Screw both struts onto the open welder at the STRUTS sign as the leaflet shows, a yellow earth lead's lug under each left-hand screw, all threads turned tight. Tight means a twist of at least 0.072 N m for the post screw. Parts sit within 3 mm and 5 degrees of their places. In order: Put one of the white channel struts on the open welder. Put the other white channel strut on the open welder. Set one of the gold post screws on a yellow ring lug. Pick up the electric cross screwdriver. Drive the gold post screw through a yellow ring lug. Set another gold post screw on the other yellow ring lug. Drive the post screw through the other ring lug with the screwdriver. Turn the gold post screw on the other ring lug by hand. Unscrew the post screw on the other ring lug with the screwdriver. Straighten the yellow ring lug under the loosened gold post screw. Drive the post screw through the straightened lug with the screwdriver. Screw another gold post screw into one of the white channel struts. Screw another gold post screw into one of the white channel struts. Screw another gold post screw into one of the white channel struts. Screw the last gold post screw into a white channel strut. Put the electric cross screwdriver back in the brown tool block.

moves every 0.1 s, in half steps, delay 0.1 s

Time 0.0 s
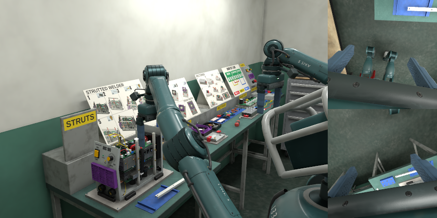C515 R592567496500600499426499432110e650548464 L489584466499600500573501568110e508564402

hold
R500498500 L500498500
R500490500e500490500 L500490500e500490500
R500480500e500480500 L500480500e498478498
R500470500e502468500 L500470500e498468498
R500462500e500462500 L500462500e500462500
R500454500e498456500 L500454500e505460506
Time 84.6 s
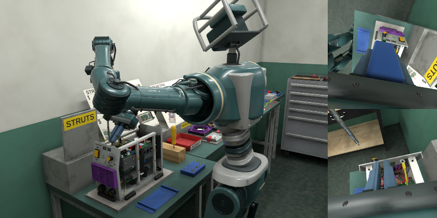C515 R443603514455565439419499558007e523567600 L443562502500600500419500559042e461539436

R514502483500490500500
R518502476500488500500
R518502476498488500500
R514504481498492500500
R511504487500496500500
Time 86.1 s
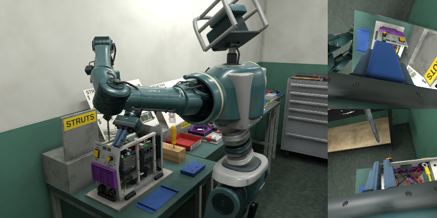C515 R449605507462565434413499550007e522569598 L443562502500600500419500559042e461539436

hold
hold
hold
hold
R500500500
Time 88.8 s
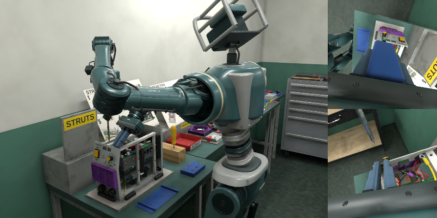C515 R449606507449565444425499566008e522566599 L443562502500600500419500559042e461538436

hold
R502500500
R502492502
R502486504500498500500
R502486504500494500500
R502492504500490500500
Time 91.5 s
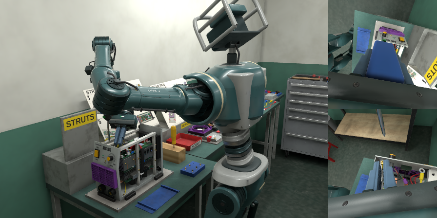C515 R450604510486565425402499518005e521572593 L443562502500600500419500559042e461539436

hold
R500500500500500500497 L504498504
R500504502 L509500509
R500508502 L514506519
R500510504502500500508 L519510528
R500510502 L521514528
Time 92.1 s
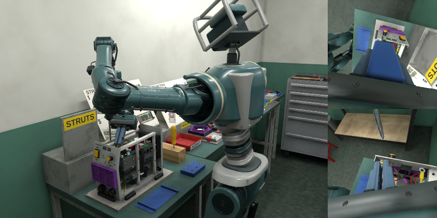C515 R450605511486565425402499518004e521573593 L445563504500600500419500559042e460538437

R500510502 L516518523
L509520513
R500504502 L505520506
L502514500
hold
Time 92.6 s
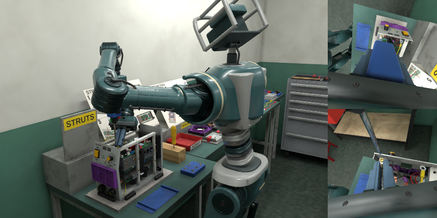C515 R450606511486565425402499518005e522573593 L448568509500600499419500559042e459538439

hold
hold
L500504502
L503512506
L503514506500498500500
L502512502
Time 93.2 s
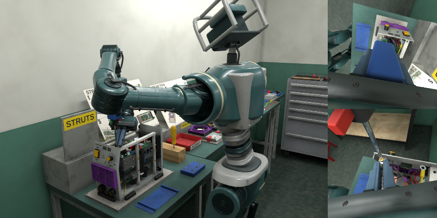C515 R450606511486565425402499518005e522573593 L448570509500600500419500559042e459539439

L502512500
L500512500
L500510500
L500514500
L500518500
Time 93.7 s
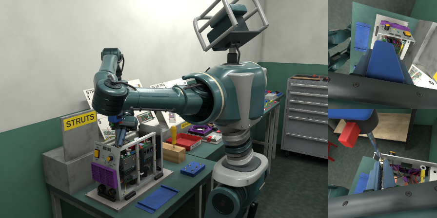C515 R450606511486565425402499518005e522573593 L449573510500600500419500559042e459540439

hold
L498518500
hold
hold
L498520500
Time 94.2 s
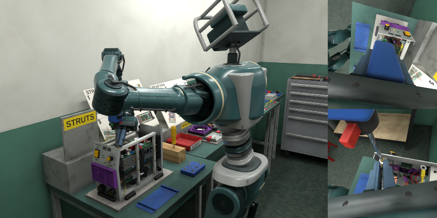C515 R450606511486565425402499518005e522573593 L449573510499600500419500559042e459540439

hold
hold
hold
hold
L498520500
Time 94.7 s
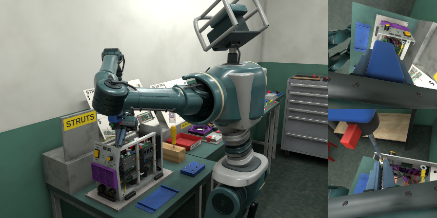C515 R451606511486565425402499518005e522573593 L449573510499600500419500558042e459540439

hold
hold
L498520498
hold
L498520500
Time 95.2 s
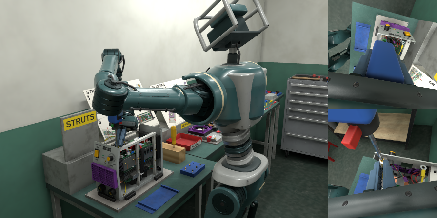C515 R451606511486565425402499518005e522573593 L449573510499600500419500559042e459540439

L498522500
hold
hold
hold
hold
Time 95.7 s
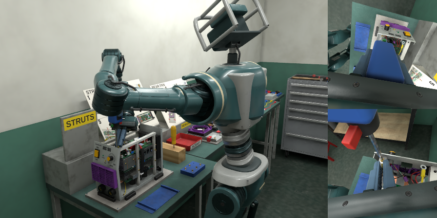C515 R451606511486565426402499518005e522573593 L449573510499600500419500559042e459540439

Le503500494
hold
hold
hold
hold
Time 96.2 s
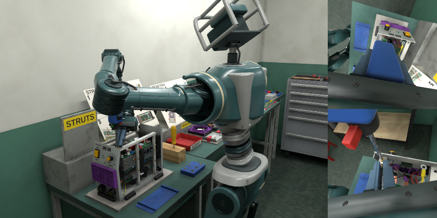C515 R451607511486566426402499518005e522573593 L449574510499600500418499557042e459540438

hold
L498518500500508498490
L498518500500508498490
L500518500500508498490
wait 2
R498500500498500500511 L500516500500500500500
R498498500 L500512500500494500500
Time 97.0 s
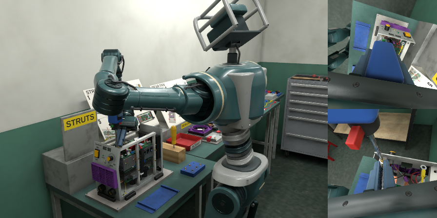C515 R451606511486565426402499518005e522573593 L449574510499600500417500556043e459540438

R498490504 L498504500500494498500
R499480508 L498496500
R501468514 L500482500
R508458517 L500468500
R523454528500502500500 L494458503
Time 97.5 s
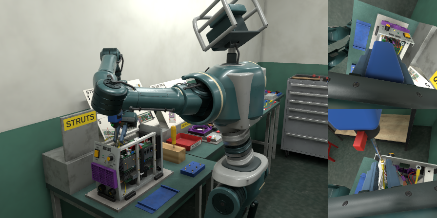C515 R450601513486565425402499518016e522571595 L448572510500600500415500553043e459539439

R538456538500504500508 L482454506500502500500
R557466553500506500500 L465458511498504500500
R574480559500508498500 L445468517498504500500
R586496562500512498500 L428480523500506500500e487478535
R590508561500512498500 L420490526500506502500e486482540
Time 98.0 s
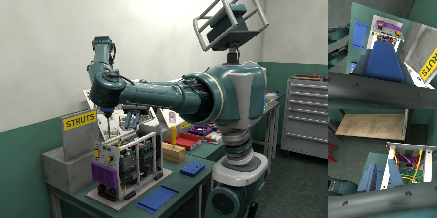C515 R464593525482565426403500524024e529568613 L440562512501600499417501555043e456535444

R590518561500512498500 L426496523500506502500
R590524559500512498500 L440502520500506502500
R590530557500512498500 L457504512
R590534557500512498500 L473502509
R588540556500514498500 L486500505
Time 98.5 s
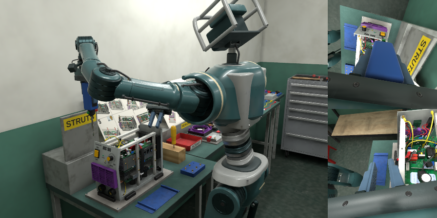C515 R487598542473565429406500535024e551570634 L424562517500600499419501559043e453533453

R588542556500514500500e611506545
R586546554500512500500
R584546554500512498500
R582552552500514498500
R582554552500514500500
